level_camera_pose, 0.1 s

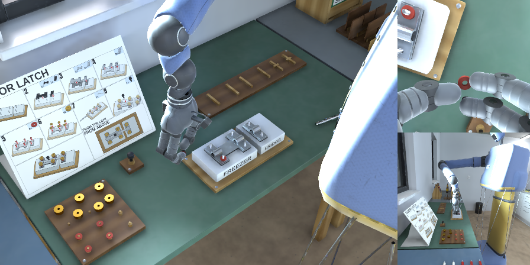R -41 1009 939, -1 100 -1, -56 -1 -83, 3, tips 0 -15 159, 15 16 161, -15 6 158. Base. Camera 1111, 1 71 71, 100 -1 0
R490752485499600499444499417003t500500500i500500500m500500500 B500500500

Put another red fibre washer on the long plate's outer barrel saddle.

R500753493500600499434500425000t500504498i500493497
